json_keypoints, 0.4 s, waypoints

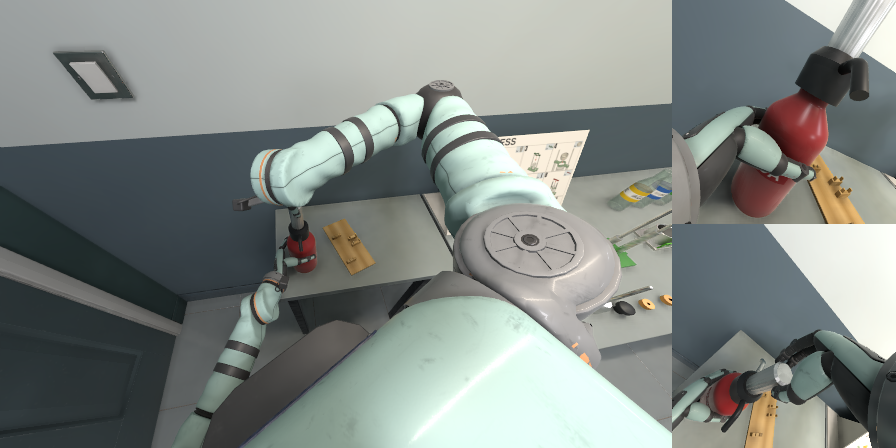R 394 -171 276, 0 0 -100, 86 -52 0, 25, tips 3 20 103, 19 57 105, 3 58 104. L 385 -177 91, -1 -96 -27, -100 2 -2, 73, tips 19 -3 106, 21 -89 102, 8 -88 106. Base. Head -36 52. Camera 75 -45 668, 46 -37 -81, -59 -81 3
{"right": {"points": [393.8, -170.9, 395.9, 374.8, -159.6, 275.8, 413.2, -182.8, 275.9], "thumb": [3.3, 20.2, 103.4], "index": [19.4, 57.0, 104.7], "middle": [3.3, 58.2, 104.5]}, "left": {"points": [386.7, -61.9, 124.0, 338.9, -176.5, 90.4, 431.4, -178.3, 92.4], "thumb": [19.1, -3.4, 106.4], "index": [20.9, -89.2, 101.5], "middle": [8.0, -88.0, 105.5]}, "base": [0.0, 0.0, 0.000], "head": [-0.630, 0.900]}

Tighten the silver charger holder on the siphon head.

{"right": {"points": [395.4, -171.2, 395.6, 369.0, -159.3, 275.5, 422.3, -183.6, 275.6], "thumb": [8.7, 13.1, 104.3], "index": [18.1, 64.3, 105.7], "middle": [3.3, 64.8, 104.5]}, "left": {"points": [386.2, -61.7, 115.4, 345.8, -176.5, 82.3, 423.3, -177.6, 82.3], "thumb": [14.7, -39.2, 103.0], "index": [17.8, -68.9, 105.0], "middle": [4.1, -69.7, 105.2]}, "base": [0.1, 0.1, 0.000], "head": [-0.628, 0.900]}
